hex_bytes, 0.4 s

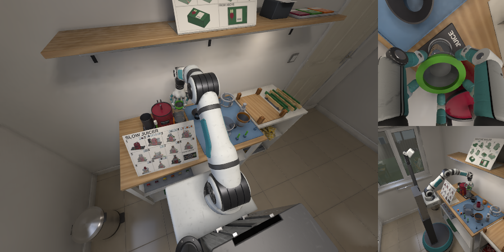R -74 670 740, -8 100 -3, -94 -8 -32, 89, tips 0 -52 146, 50 -17 147, 32 43 147, -31 43 147, -50 -16 147. Base. Head -20 52. Camera 856, 0 79 61, 100 0 0

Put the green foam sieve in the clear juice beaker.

7F782D80E8148097F089B8008147F67D48157F57EF7EF7FC80B7F17F981980D7FD800800800800800
